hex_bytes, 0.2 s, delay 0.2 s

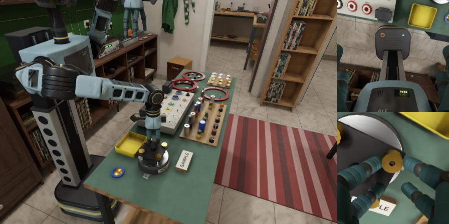R -49 575 643, 0 100 0, -9 0 100, 22, tips 19 -19 132, 19 19 131, -19 19 131, -19 -18 131. L -129 171 852, 0 100 0, -19 0 -98, 112, tips 19 66 131, 19 -66 131, -19 -66 131, -19 66 131. Base. Camera 680, 2 56 83, 100 -3 0

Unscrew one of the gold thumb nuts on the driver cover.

800800800800800800F9D7FF8897BB80074278B8007397968008BB78F800800800800800800000800800800800800800800800800800800800800800800
